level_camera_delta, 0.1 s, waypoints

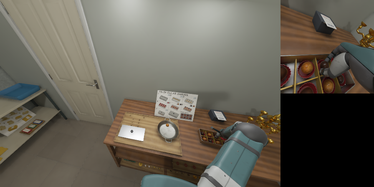R 711 852 432, -5 99 9, 86 0 51, 15, tips 14 26 124, 15 68 125, 7 44 69. Base. Camera 890, 0 63 78, 100 0 0

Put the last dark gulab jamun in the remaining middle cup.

R500489500500501500502t501498500i500502500m500500500 B500500500
